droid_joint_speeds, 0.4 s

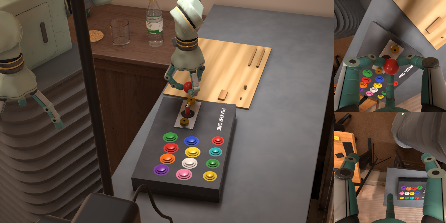R joints 103 42 -72 138 -107 124 146, 305 -169 274, 0 0 -100, 0 100 0, 142, tips 0 -82 147, 71 41 147, -71 41 147. L joints 100 65 -104 125 -121 101 120, 387 316 127, -1 0 -100, -4 100 0, 29, tips 0 24 132, 19 -10 132, -20 -11 132. Torso joints 410. Base. Camera 1208 -625 1022, -55 57 -61, 74 67 -5

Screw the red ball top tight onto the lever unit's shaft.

[0.00, 0.00, 0.00, 0.00, 0.00, 0.00, 0.01, 0.00, 0.000, 0.000, 0.000, 0.000, 0.000, 0.000, 0.000, 0.000, 0.000, -0.13, -0.15, 0.07, -0.08, -0.04, -0.03, 0.42, 0.89, 0.000, 0.000, 0.000, 0.000, 0.000, 0.000, 0.000, 0.000, 0.000, 0.000, 0.000, 0.000, 0.000]
